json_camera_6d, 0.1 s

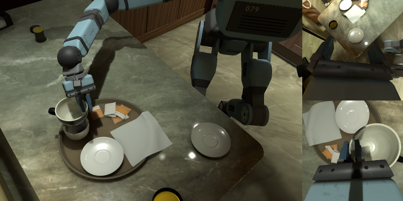R -225 21 867, 23 94 26, -86 33 -39, 14. L 469 -70 751, -90 32 30, 12 -47 87, 94. Camera 844, 8 -63 -77
{"right": {"position": [-0.225, 0.021, 0.867], "rotation": [0.451, 0.136, -0.882, -0.861, 0.325, -0.390], "gripper": 0.014}, "left": {"position": [0.469, -0.070, 0.751], "rotation": [-0.423, -0.822, -0.381, 0.125, -0.470, 0.874], "gripper": 0.094}}

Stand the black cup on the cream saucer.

{"right": {"position": [-0.218, 0.020, 0.866], "rotation": [0.453, 0.135, -0.881, -0.861, 0.323, -0.393], "gripper": 0.001}, "left": {"position": [0.469, -0.070, 0.751], "rotation": [-0.423, -0.822, -0.381, 0.125, -0.469, 0.874], "gripper": 0.094}}
